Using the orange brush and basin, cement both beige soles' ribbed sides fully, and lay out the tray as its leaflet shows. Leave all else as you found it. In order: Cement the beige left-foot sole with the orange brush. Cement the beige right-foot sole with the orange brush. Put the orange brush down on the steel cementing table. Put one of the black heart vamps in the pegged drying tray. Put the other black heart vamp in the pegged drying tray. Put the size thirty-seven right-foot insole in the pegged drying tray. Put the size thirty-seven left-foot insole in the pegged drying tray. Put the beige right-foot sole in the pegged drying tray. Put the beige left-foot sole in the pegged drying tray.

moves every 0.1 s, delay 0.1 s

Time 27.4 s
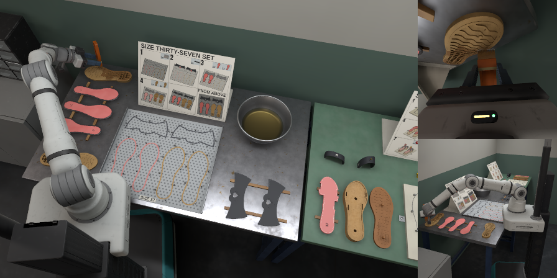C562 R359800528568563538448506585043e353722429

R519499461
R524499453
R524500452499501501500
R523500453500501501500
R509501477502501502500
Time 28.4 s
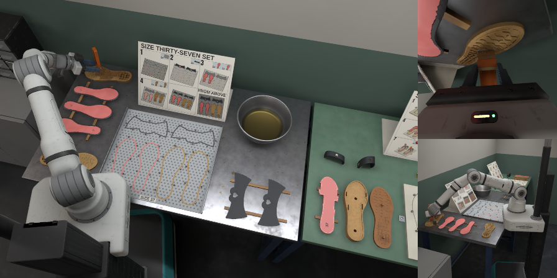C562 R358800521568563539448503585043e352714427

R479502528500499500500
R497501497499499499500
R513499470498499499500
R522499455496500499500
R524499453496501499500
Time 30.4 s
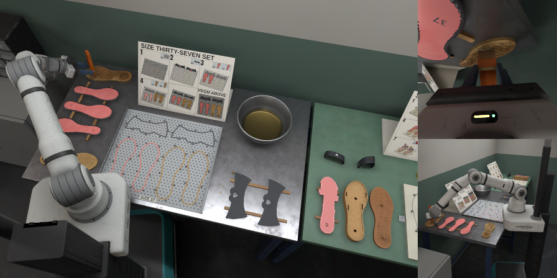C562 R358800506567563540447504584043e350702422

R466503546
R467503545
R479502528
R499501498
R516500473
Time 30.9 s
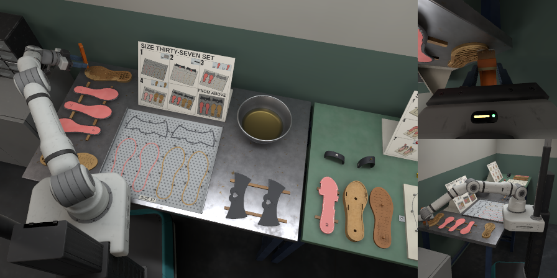C562 R345800523568563539448504585043e345721426

R525499460
R521500466
R511500482
hold
hold
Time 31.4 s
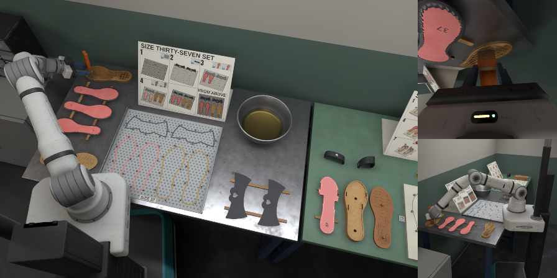C562 R353800509567563540447503585043e348705422

R500501500
R501496500
R501487499499500500500
R508478496498500501500
R519473487497499503500
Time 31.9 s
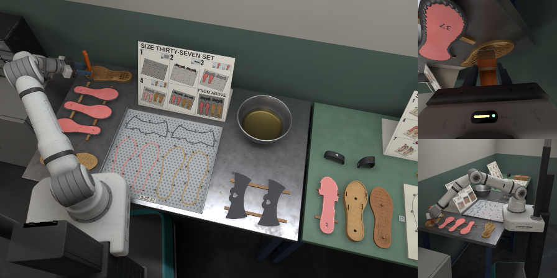C562 R353797509567563539447504585043e349701421

R532474479496498506500
R539477474495498507500
R541481473495498507500
R541484473495498507500
R541483472495498507500
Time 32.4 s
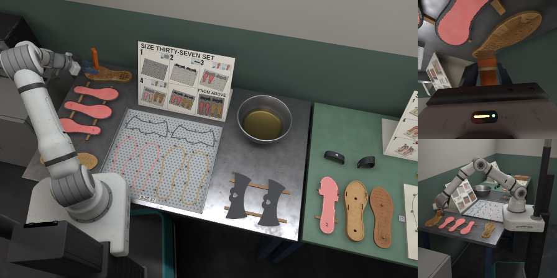C562 R371786498559572537443504582043e364678412

R541483472494497507500
R541483472495497507500
R541483473495498507500
R541482472495498507500
R541482472495497508500
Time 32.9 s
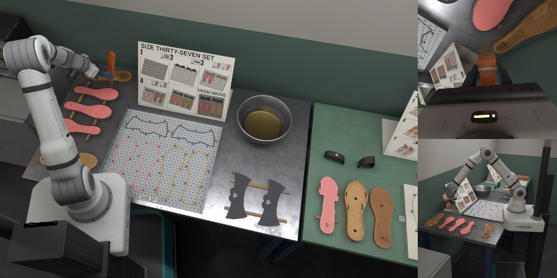C562 R392777484547582533439504579043e380662399

R541483472495497508500
R541483473495497507500
R540483473496497507500
R540483473496497507500
R536484476496497506500
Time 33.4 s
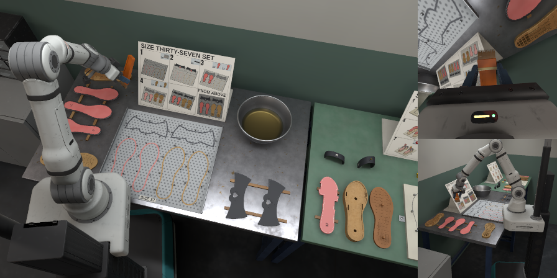C562 R413769470533590528434501575043e394651384

R527488482497498505500
R516492489498499503500
R507497495
R502499499
hold
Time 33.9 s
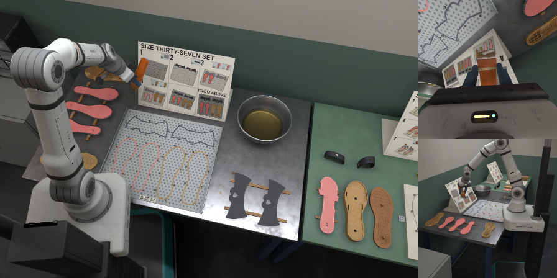C562 R423764464527593526432500573043e398649379

hold
R494504507501500498500
R487508515502501496500
R478514527503502494500
R472517534504503492500
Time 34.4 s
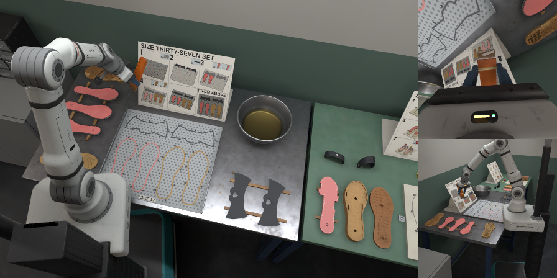C562 R420766468531591527433501574043e395652384

R469520537505503491500
R468520538506503491500
R468520538506503491500
R468519538506503491500
R468519539506503491500
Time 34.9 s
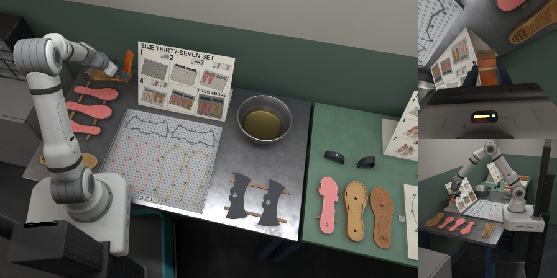C562 R402777489548582532438505578043e383665403

R468519539506503492500
R469520538506503492500
R469520538506503491500
R468519538506503491500
R468519537506503492500
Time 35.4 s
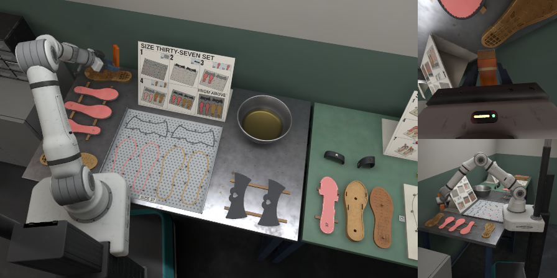C562 R387786506560571536443506582043e369685419

R475522530505502493500
R483524521504501495500
R491523511
R497519504501500499500
R500511500
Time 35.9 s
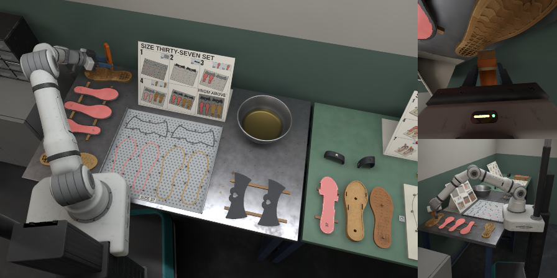C562 R377798518567563538447506584043e362703427

hold
hold
R509501485498500500500
R518500471497500499500
R524500460498500499500
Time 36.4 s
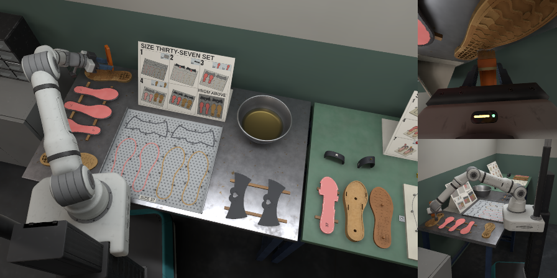C562 R379799515568562539446506584043e363699425

R523501463500500501500
R508502488502500502500
R491502516502501502500
R479503535500501500500
R479502534498500499500
